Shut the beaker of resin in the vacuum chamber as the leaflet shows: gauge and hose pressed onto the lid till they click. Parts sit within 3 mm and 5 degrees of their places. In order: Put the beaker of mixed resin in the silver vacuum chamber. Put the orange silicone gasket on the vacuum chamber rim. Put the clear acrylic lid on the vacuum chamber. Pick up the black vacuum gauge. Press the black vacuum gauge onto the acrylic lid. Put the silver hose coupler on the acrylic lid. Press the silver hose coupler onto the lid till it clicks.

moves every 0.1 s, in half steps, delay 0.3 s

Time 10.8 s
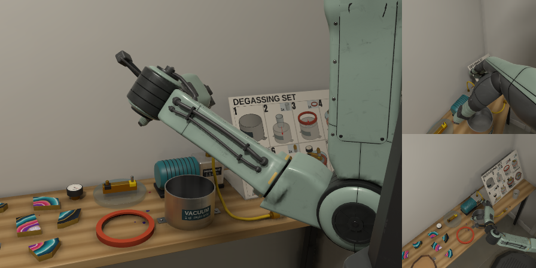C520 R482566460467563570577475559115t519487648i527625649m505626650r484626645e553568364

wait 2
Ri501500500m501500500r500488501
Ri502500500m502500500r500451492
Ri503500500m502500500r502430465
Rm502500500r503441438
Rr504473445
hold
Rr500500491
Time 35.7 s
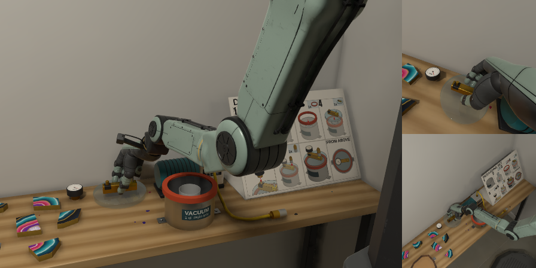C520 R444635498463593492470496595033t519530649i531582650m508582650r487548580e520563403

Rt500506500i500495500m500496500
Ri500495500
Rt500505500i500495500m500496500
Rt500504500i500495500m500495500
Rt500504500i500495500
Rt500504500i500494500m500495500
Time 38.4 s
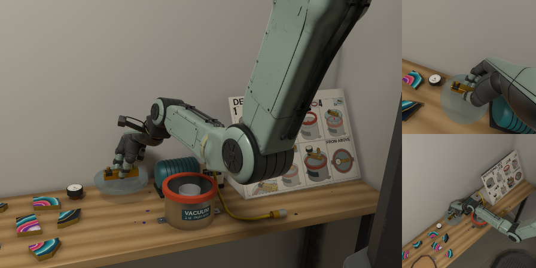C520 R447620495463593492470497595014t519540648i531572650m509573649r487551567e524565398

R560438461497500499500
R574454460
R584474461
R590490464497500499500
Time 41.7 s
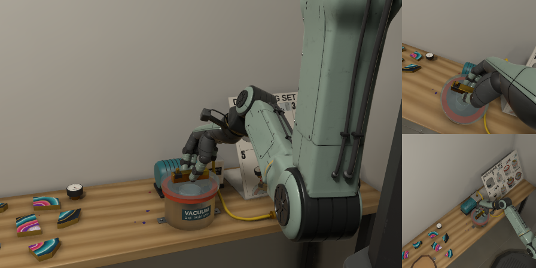C520 R495611473464593489469499595026t519534648i531578650m508579649r487551569e539569367

R499482498t500496500i500505500m500504501r500499506
R495468496t500493500i500508500m500507501r500499504
R477466483501502502500t500490500i500510500m500510500
R455474473499504503500t500491500i500508500m500507500
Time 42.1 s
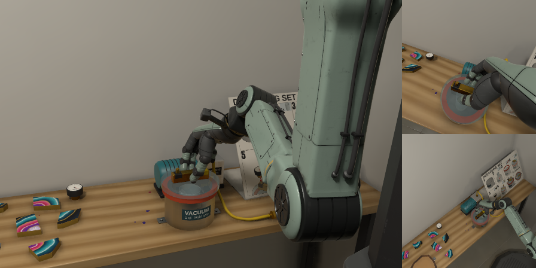C520 R495610473464593489469499595034t520530648i531582650m508584649r487549577e539569367

R430496487500506504500m500503500
R414518510500508504500
R409530527499508505500
R411530533500508507500
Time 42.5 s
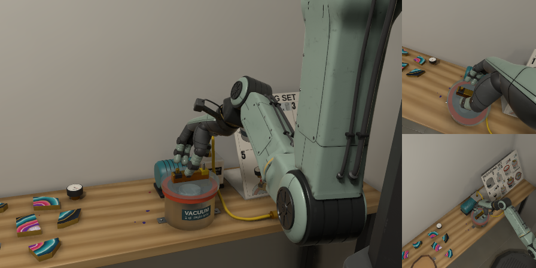C520 R487604469463592490471499596054t519520648i531593650m508594650r487548579e540569365

R412530532501508506500
R410530531501508506500
R410528531501508506500
R411528533501508506500
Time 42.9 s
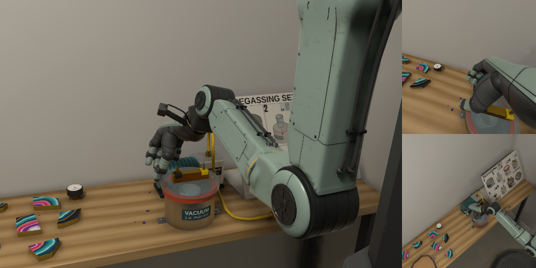C520 R467610474459591492477498597056t519518648i531594650m508594650r487548579e537569374

R411530533501508506500
R411530533501508506500
R411530533501510506500
R412528532500510504500
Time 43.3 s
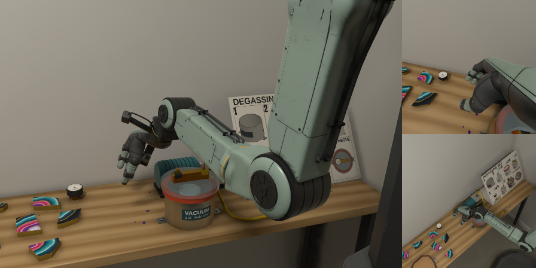C520 R447617481455589494483498598056t519518648i531594650m508594650r487548579e529568385

R419526528502508503500
R430524526502506503500
R447518521502504503500
R465510515501504502500
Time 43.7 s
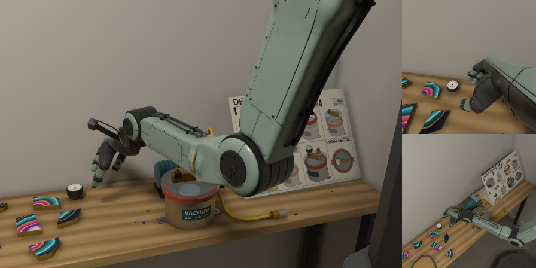C520 R424624488452587498490497599056t519518648i531594650m508594650r487548579e516564397

R483504507
R497500502
hold
hold
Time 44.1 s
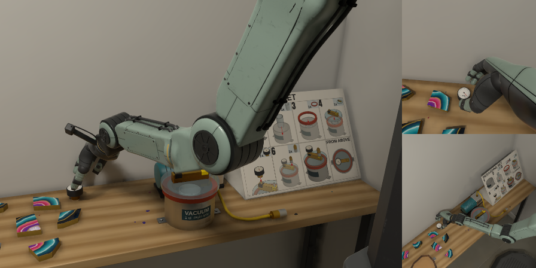C520 R415627491450587499492497600056t519518648i531594650m508594650r487548579e508560402

R498512501
R497524502
R494530501
R494532501
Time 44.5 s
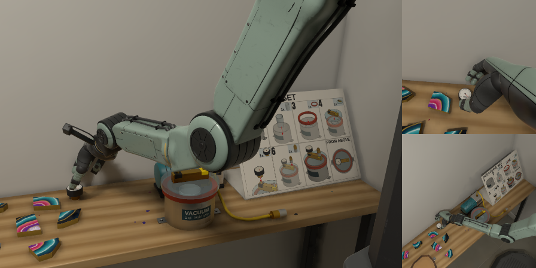C520 R415628491450587499493496600056t519518648i531594650m508594650r487548579e508560402

R496528500
R499520498
R500510500
hold
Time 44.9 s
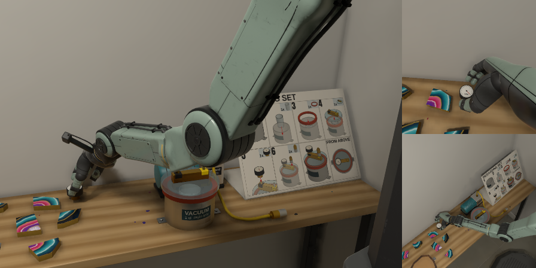C520 R414635492450587499492497600056t519518648i531594650m508594650r487548579e505558405

hold
hold
Rt500505500i500496500m500496500
Rt500506500i500495500m500495500
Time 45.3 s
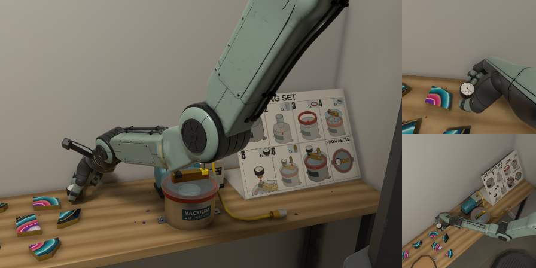C520 R414636492450587499493496600056t519518648i531594650m508594650r487548579e505558405

Ri500495500m500495500
Rt500504500i500495500m500495500
Rt500503500i500495500m500495500
Rt500503500i500495500m500495500
Rt500503500i500495500m500495500
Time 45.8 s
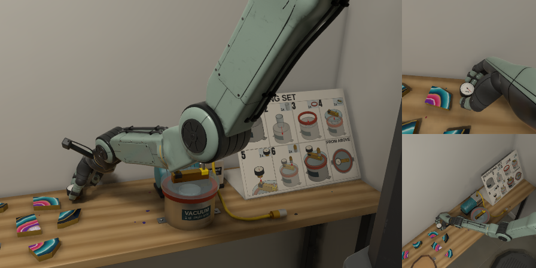C520 R414636492450587499493496600044t520524648i531588650m508588650r487548579e505558405

Rt500499500i500499500m500499500
Rt501513498i499494499m500494498r500500499
Rt502528493i498488497m499488496r500500496
Rt503538488i498482495m499483493
Rt503536488r500500496
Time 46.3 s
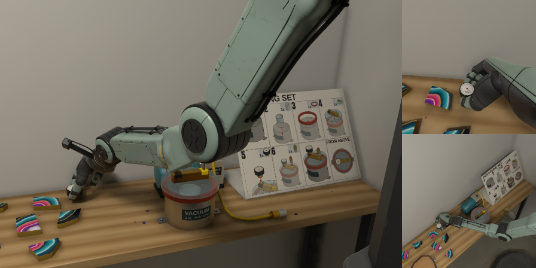C520 R414636492450587499493496600040t520525649i531584650m508584650r487548579e505558405

R500490500t503537488i498479494m500481493r500500497
R500474500r500500497
R500462500r500501497
R500460500
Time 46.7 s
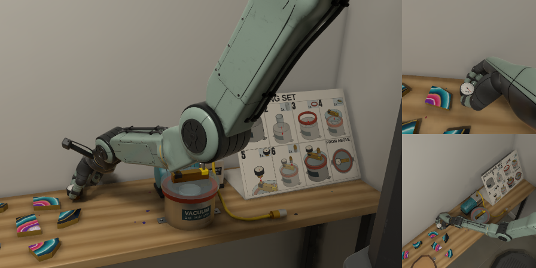C520 R414636492450587499493496600035t520529648i531583650m508583649r487548575e505558405

R500470500t504538487i497481494r500501497
hold
Rr500501497
hold
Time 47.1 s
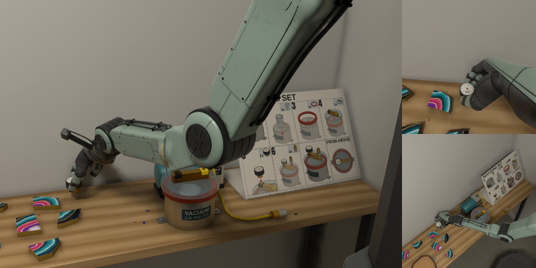C520 R414628492450587500493496600035t519528649i531582650m509582650r487550571e507559403

R500498500
R510492497r500501499
R526486492
R545476486
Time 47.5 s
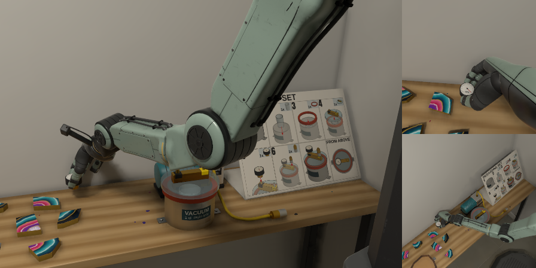C520 R414628492450587499493496600035t519528649i531582650m509582650r487550568e507559403

R564464479
R582456474498500501500
R590452472
R591450471
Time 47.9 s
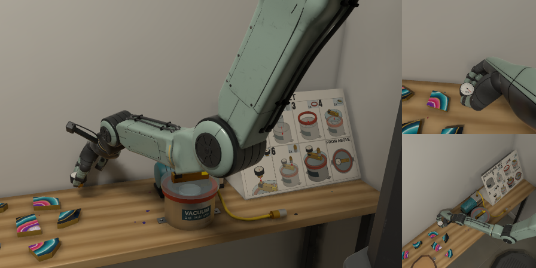C520 R423622489450587500493496600035t519528649i531582650m509582650r487551567e516564396

R590450472499498498500
R590452472
R592450472
R592450472497500499500
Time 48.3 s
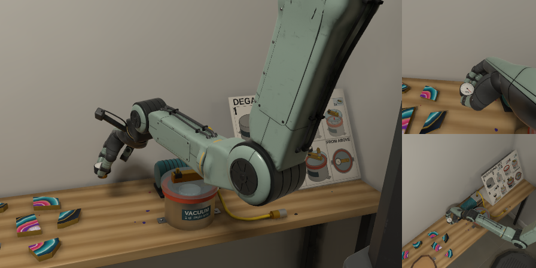C520 R441612483450587499493497600035t519528649i531582650m509582650r487551567e529568384

R591450471
R591458471t505538487
R594468471
R586484474498498497500
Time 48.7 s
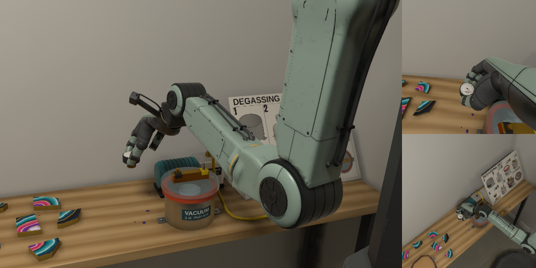C520 R462601477451587499492497600035t519528649i531582650m509582650r487551567e538570373

R572504477
R549516486497500499500
R526514492
R512510497
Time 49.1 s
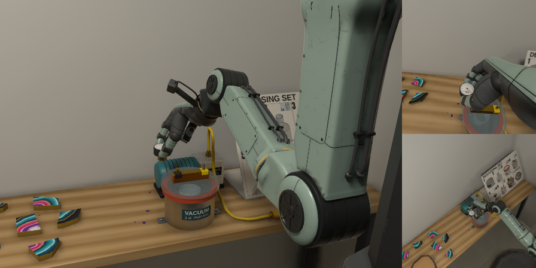C520 R481595471451587498492497600035t520528649i531582650m509582650r487551567e541569362

R504508500
R500508500
hold
hold
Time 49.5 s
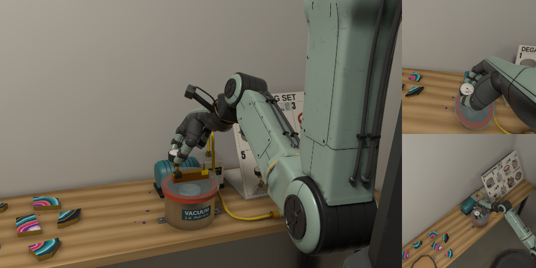C520 R487598470451587497492499600035t520528649i531582650m509582650r487551567e541569360

hold
R502500499
R502502499
R500508500
R500512500
R500512500
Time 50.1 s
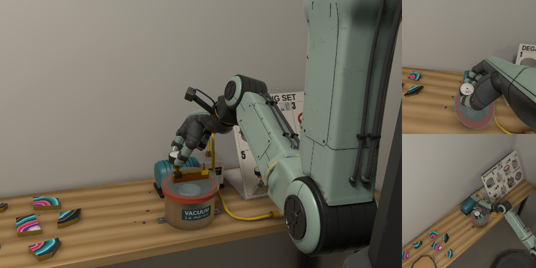C520 R487599470451587497492499600035t520528649i531582650m509582650r487551567e541569360

R502512499
hold
hold
R500500500
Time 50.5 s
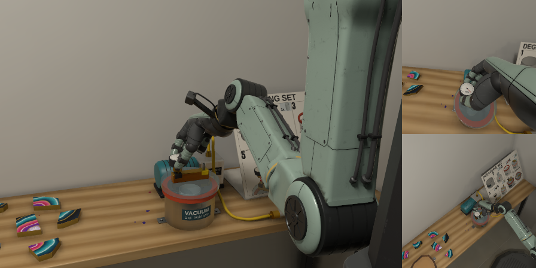C520 R487602470451587497492499600035t520528649i531582650m509582650r487551567e542569359

hold
hold
R500504500
R500510500
R500512500
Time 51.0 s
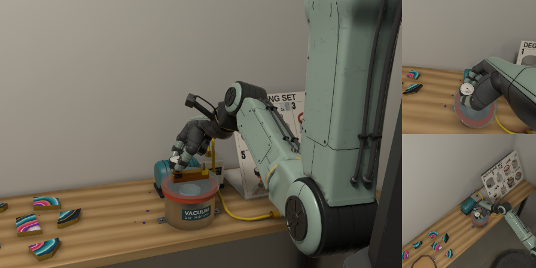C520 R487602470451587497492499600035t520528649i531582650m509582650r487551567e542569359

R500518500m499483494
R500522500
R499526498
hold
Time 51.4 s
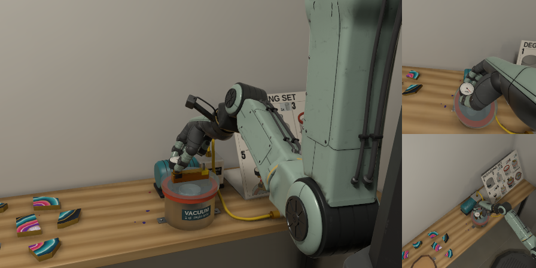C520 R487603470451587498492498600035t522528649i531582650m509582649r487551567e542569359

hold
R499516498
R499508498
R499502498
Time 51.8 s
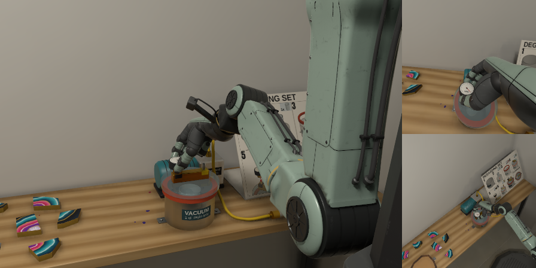C520 R487603470451587498492497600035t522528649i532582650m509581649r487551567e542569359

R499496498
R500496500
R500496500m499482493
hold
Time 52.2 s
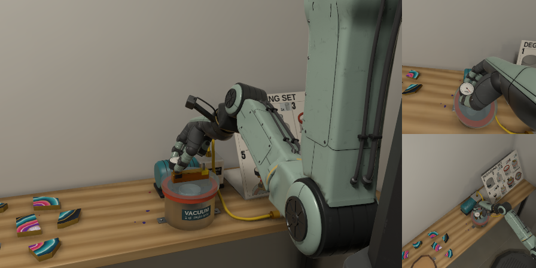C520 R487603470452587497492499600035t521528649i531582650m508582649r487551567e542569359

hold
R500498500t502520495i499490498m500491497
R500500500t501500500i501500500m501500500
Rt500499500i500501500m500501500
hold
Rt500500499i499501500m500501500
hold
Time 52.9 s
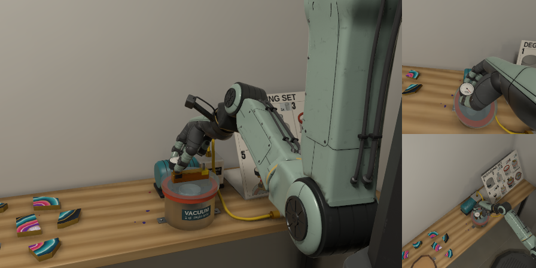C520 R487603470451587497492498600039t521525649i532583650m508583650r487551567e542569359

Rt500496500i500505500m500505500r500500501
R502500499t499494500i500509500m500509500r500498506
Rt499495500i500506500m500507500
Rt499499500m500503500r500499506
R500498500i500499500m500499500r500499506
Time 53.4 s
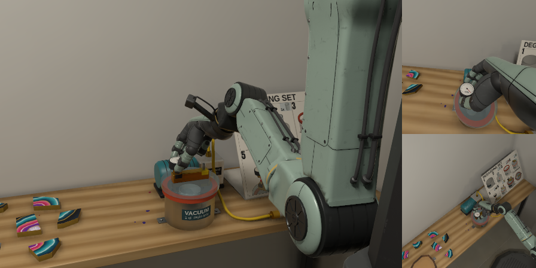C520 R487603470451587497492499600048t520522649i531589650m508588650r487551569e542569359

R500484500r500499506
R504468500501500497500t500501500
R526462501502498492500
R550466503503494489500
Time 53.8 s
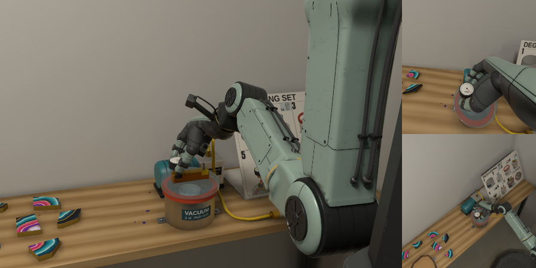C520 R487601470451587497492499600051t520521649i531591650m508591650r487549578e541569359

R572484505504490484500
R585506504505490476500
R587530503504490475500
R583550503505490476500
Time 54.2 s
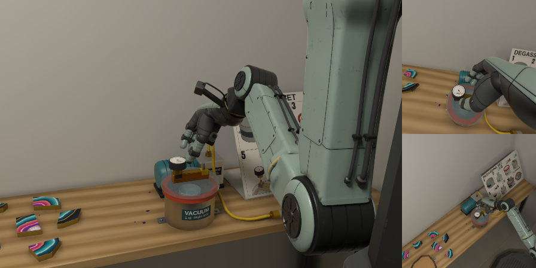C520 R498595470459591498488497599050t520521649i531591650m508591650r487548579e540569360

R578560504507490475500
R575560503506490474500
R577560502506490474500
R577560502506490474500
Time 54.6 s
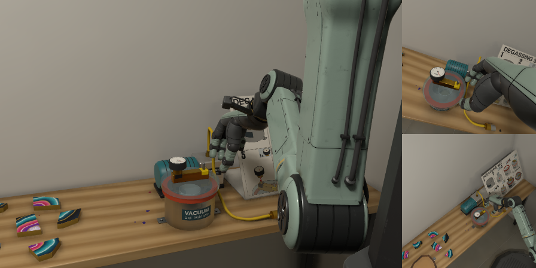C520 R517605472476597500479495598050t520521649i531591650m508591650r487548579e538569359

R577560502506490474500
R575560503507490475500
R570556501508492477500
R561548502506492478500
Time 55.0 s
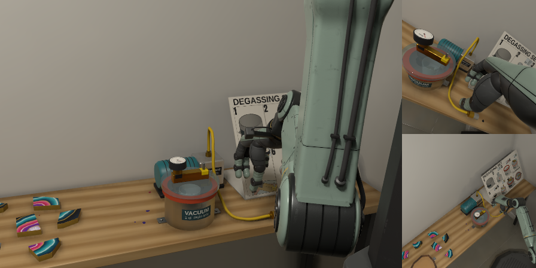C520 R538620473497600504469495595050t520521649i531591650m508591650r487548579e536569359

R547536501504494484500
R531524501503498489500
R514512501500498493500
R504502500
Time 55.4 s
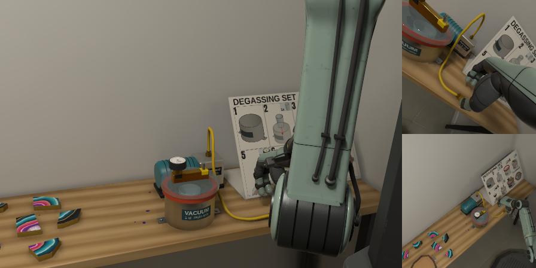C520 R549629473509599508464496593050t520521649i531591650m508591650r487548579e535569360

hold
R500500500
R500502500t500501500i500498500m500498500
R501510502t500505500i500494500m500495500
